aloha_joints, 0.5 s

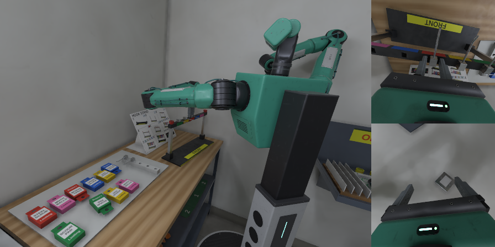R joints 156 34 -120 138 -69 114 -94, 362 -285 551, 25 -78 -58, 25 63 -74, 110. L joints 72 46 -70 108 80 -100 100, 559 228 271, -1 0 -100, -66 75 1, 32. Torso joints 792. Base. Camera -608 605 608, 91 -27 -31, -25 -96 9
[1.262, 0.811, -1.229, 1.881, 1.404, -1.748, 1.741, 0.29, 2.717, 0.588, -2.102, 2.405, -1.200, 1.995, -1.642, 1.00, 0.792, 0.000, 0.000, 0.000]

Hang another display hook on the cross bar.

[1.321, 0.890, -1.194, 1.912, 1.483, -1.798, 1.615, 0.29, 2.714, 0.584, -2.103, 2.409, -1.199, 1.990, -1.633, 1.00, 0.795, 0.000, 0.000, 0.000]
